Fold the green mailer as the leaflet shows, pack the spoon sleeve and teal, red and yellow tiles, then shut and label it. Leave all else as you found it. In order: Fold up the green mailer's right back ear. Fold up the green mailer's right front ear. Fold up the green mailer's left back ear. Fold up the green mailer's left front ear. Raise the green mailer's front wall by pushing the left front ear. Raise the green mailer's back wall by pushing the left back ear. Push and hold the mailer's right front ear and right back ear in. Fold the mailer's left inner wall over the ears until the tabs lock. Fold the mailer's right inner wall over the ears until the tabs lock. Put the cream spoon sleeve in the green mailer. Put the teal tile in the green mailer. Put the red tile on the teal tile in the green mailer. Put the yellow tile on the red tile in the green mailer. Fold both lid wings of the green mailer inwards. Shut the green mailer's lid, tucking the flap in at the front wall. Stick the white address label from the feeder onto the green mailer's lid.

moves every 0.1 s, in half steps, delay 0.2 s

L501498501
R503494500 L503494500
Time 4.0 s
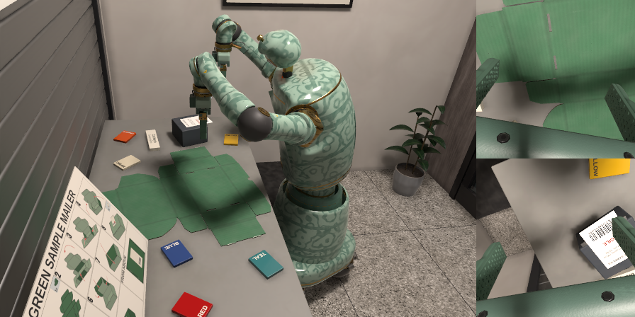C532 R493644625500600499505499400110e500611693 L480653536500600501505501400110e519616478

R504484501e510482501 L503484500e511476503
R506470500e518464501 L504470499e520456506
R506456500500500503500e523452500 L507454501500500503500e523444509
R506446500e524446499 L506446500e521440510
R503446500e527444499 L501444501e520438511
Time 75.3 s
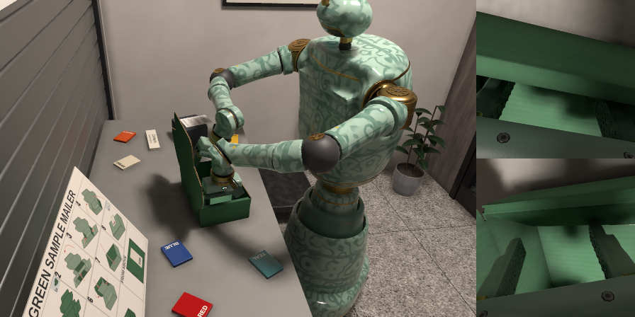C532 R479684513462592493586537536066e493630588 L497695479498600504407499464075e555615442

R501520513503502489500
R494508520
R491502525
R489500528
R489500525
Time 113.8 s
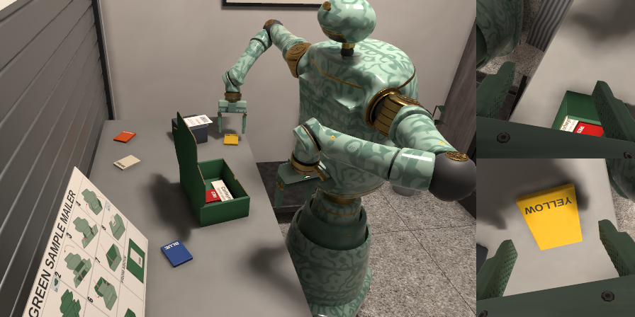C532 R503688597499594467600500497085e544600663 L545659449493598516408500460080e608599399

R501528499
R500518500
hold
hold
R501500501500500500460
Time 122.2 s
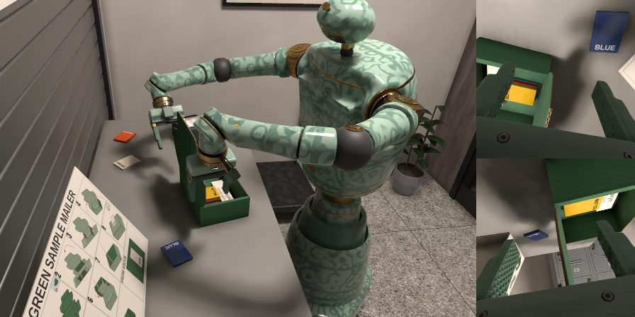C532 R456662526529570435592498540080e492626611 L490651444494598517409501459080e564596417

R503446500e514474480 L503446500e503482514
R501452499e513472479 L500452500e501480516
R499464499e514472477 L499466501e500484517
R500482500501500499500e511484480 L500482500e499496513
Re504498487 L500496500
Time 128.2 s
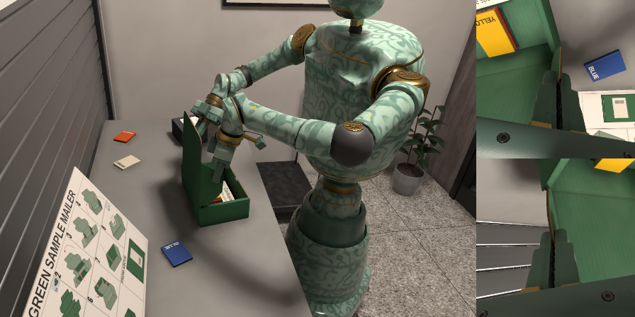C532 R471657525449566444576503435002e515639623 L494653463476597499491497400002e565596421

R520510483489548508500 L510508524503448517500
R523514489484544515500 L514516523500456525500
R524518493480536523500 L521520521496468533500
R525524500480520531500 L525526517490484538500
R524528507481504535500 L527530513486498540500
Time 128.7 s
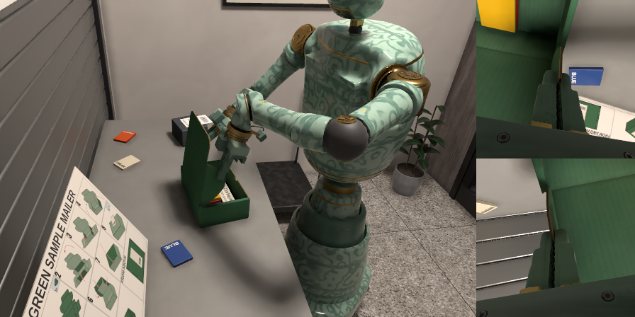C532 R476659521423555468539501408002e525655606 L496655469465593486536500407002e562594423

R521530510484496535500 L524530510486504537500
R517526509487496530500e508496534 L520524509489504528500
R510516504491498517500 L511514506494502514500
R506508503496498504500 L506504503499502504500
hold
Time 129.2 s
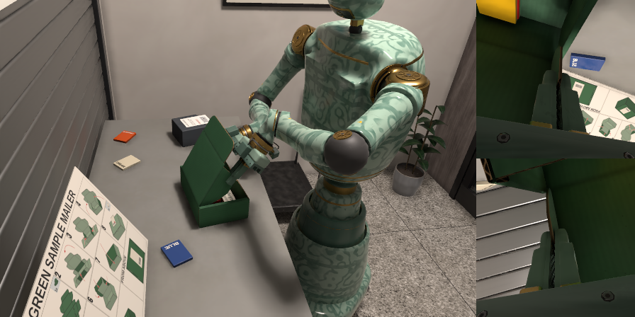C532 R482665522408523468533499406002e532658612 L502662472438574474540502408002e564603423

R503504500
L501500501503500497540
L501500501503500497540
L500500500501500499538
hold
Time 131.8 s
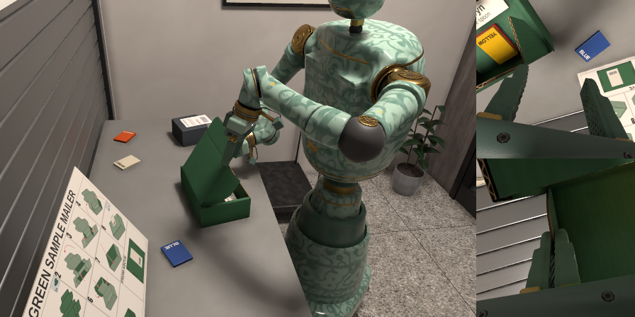C532 R482666522408520467534499406002e532657612 L502636463474596492458481411055e568592419

L476480504493570482500
L473484530493556484500
L467490561494540489500
L467498586497520494500
L468502599
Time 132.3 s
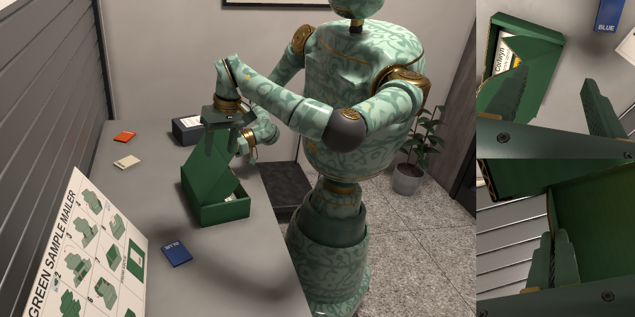C532 R482666522408520467534499406002e532657612 L495631464490599498411490456055e559590426

L473506600
L480508593e460506562
L493510575
L501512558
L504512550
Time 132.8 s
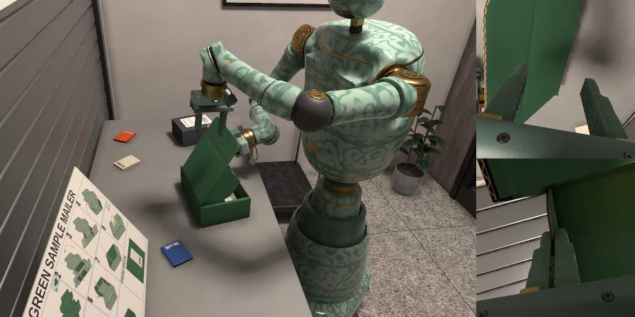C532 R482666522408520467534499406002e532658612 L487632488492600498407492465055e546589444

L507516547
L511522540503500497500
L517528531504500493500
L518538521506500489500
L517548514506500486500
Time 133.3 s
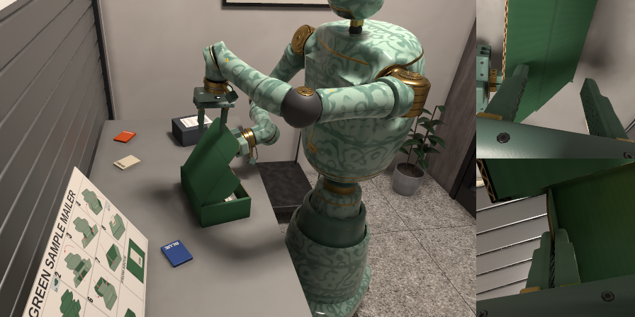C532 R482666522408519466534498406002e532658613 L488636501493600498407492464055e542590451

L511554509506500483500
L503556503506500483500
L493554499504500487500
L484552493504500490500
L477544491503500494500
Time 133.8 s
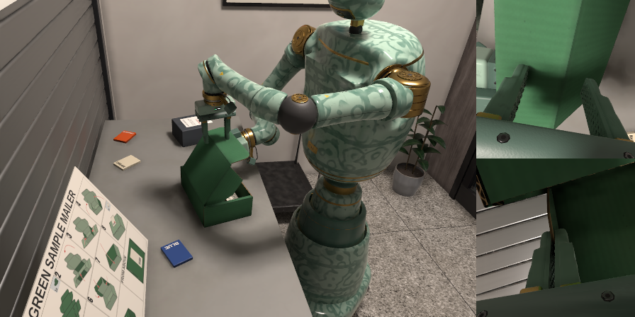C532 R482666523408519466534497406002e532658613 L492646504507600503407507465056e541597454

L476532490503498497500
L483518494
L492510497
hold
hold
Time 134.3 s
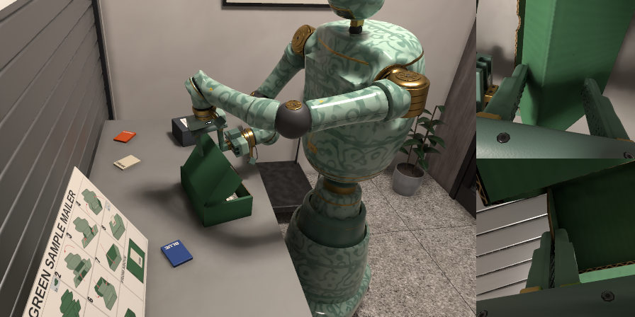C532 R482666523408519466534497406002e532658613 L488655502514599506408515465056e540602459

hold
R500502500503500497516
hold
R500502500501500499500
hold
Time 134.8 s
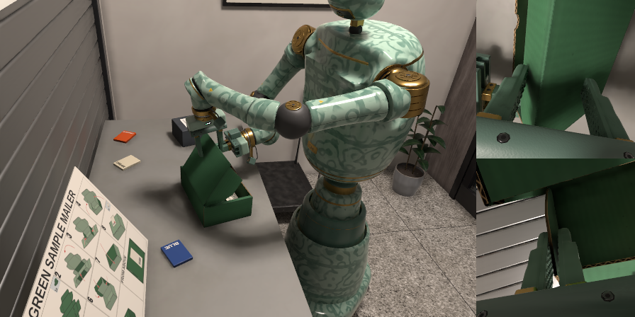C532 R482666523408520466534498406018e532658613 L488656503513599506408515465056e540603459

hold
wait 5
R516500504
R531500511500498500500
R541498516
R541498519500498500500
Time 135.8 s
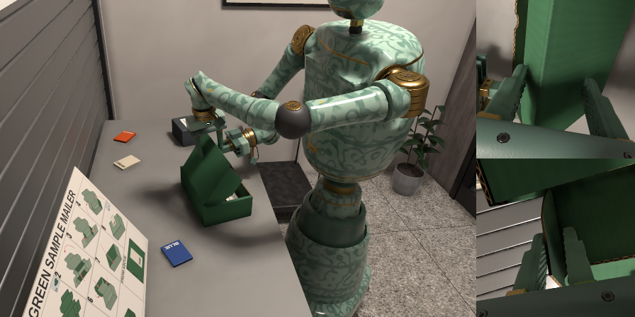C532 R484666523408521466534498406018e533658613 L488656502513599506408515465056e540603459

R540498517500498500500e514500520
R537500514500498500500
R523498509500498500500
R507498510
R486494534
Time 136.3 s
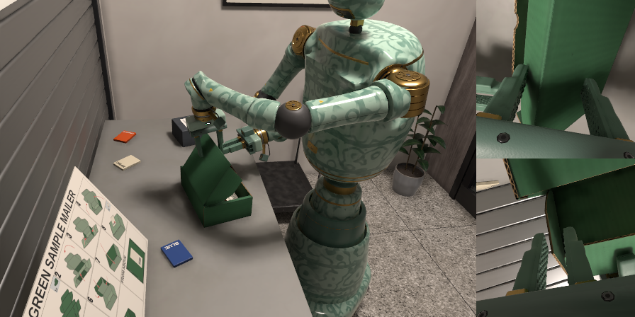C532 R494666527409521464536498407018e538659618 L488656502513599506408514465055e540603459

R470492564 L500502497499500501500
R463488582e480448582 L506508500496498510500
R464488578e481442578 L514516503493496518500
R477490548e488462548 L521522504490494524500
Re497486517 L524526507489494528500
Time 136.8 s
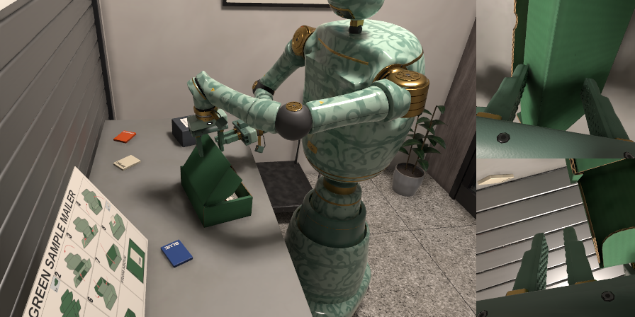C532 R489664540409521463537498407018e536652630 L489656503509599504407510464055e541603458

L524530507487496530500
L521530504486498531500
R501500501 L518530504487500530500
L516532504487500530500e511528492
L513532504487500530500
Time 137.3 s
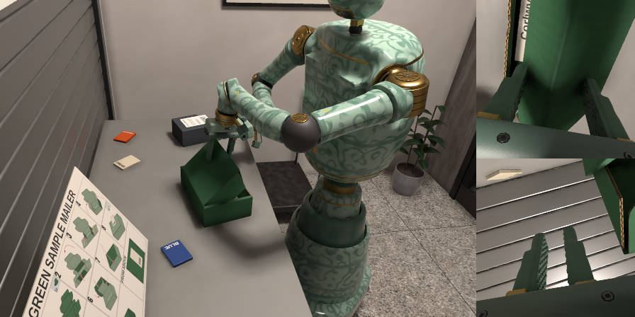C532 R487663544409521464537498407018e535647636 L494663505482598493410481461056e544607450

L511532503486500528500
L508530503489500525500
L508526503493500521500
L504516501496500513500
L503506500
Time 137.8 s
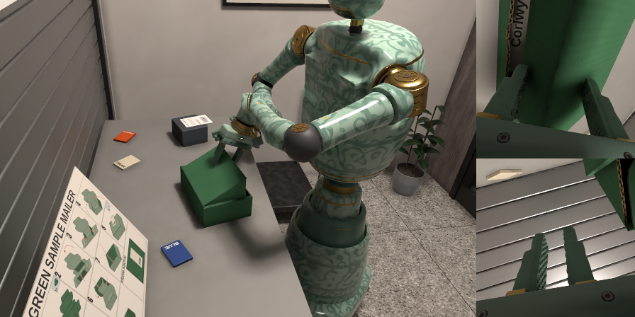C532 R487663545409521464537498407018e535647636 L497670506458589483418455465056e546613450

hold
hold
hold
L503502500504500490504
L507504501507500479500
L507504501511500472500
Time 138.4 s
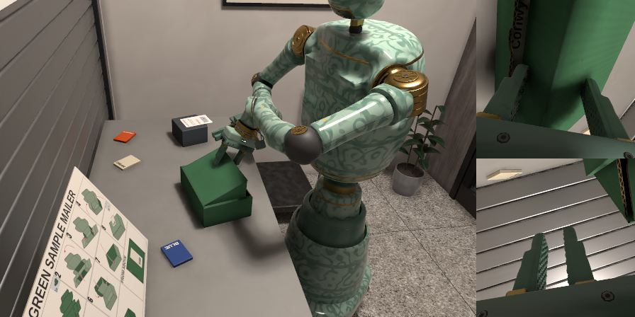C532 R487663545409521464537498407018e535647636 L497672506455587482420451465056e547614450

L510506501513500468500
L510510501514500466500
L508514503516500465500
L507518504516500465500
L506520503514500469500
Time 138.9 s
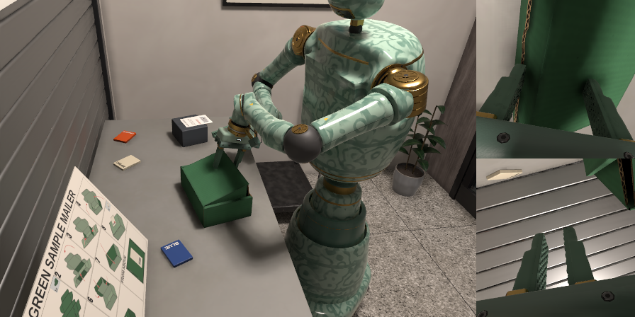C532 R487663545409521464537498407018e535647636 L499673507477597490411475462060e546613450

L503520503510500479500
L501518501506500489500
L501512501503500494500
hold
hold
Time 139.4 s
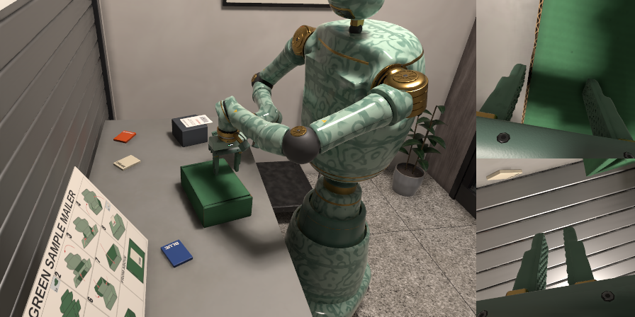C532 R487663545409521464537498407018e535647636 L500677507499600500408499460060e546616452

R496498530510492516500 L500488500
R490496561521482530500 L500474497
R485494588530474541500 L499464482
R484492600532470547500 L500462463501500501500
R485494605535468550500 L497466435501500504500
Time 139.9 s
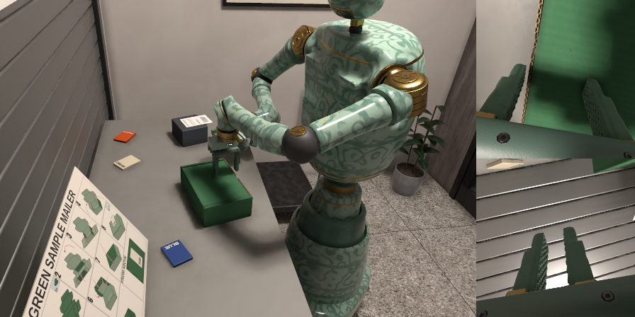C532 R486663550410515460542508410018e534641643 L500676507500600501408500460060e546615452

R487496603537468551500 L495472415501500504500
R487500600537468551500 L493474405503500503500
R488506599535468552500 L493474405503500503500
R490514598535468552500 L495478415501500504500
R492526598537468551500 L495482429501500504500
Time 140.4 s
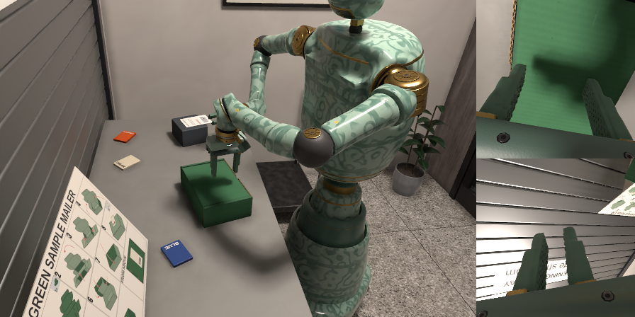C532 R483662577423495437550555434018e536614661 L499667490497600502408498460060e552610439

R494534596535468550500 L499490459
R491538596534468551500
R491540596535468552500
R491542593535468550500
R494538582531472545500 L500498500
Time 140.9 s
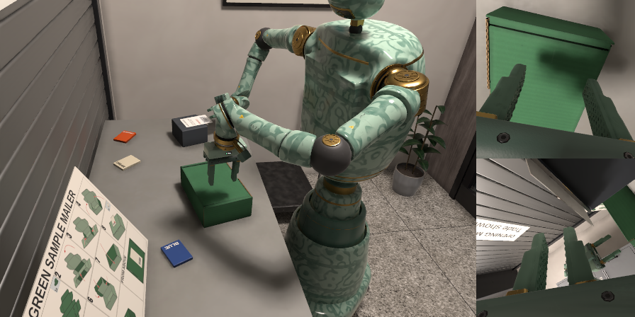C532 R481669603448490415531591471018e537609663 L498664475495600504408497460060e558608430

R494530568525478537500e482544476
R496518538514488523500
hold
R500500497500500503500
hold
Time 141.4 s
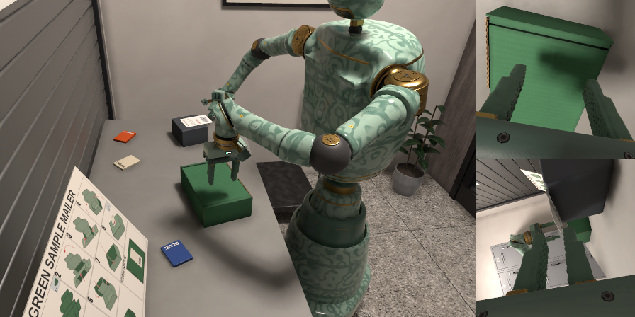C532 R479677623470500405501600500018e534619658 L498663476495600504408497460060e558608430

R500498497500500500512 L500500500500500500460
R497498489 L500500500500500500460
R493498479 L500500500500500500460
R492498469 L501500499500500500479
R492498466
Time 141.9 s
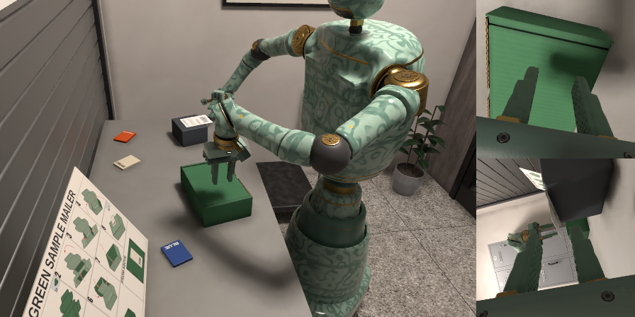C532 R479677622471500404500600500030e534619658 L498663476495600504408497460021e558608430

R492498466
R490498467 L501498501
R492498469
R493498476
R497498486
